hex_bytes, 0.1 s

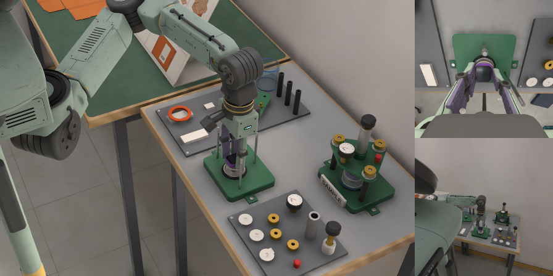R 72 945 927, 0 100 0, 46 0 -89, 33. Base. Camera 1005, 1 69 72, 100 -1 0

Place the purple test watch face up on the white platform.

8017FE807800800800C08800800800
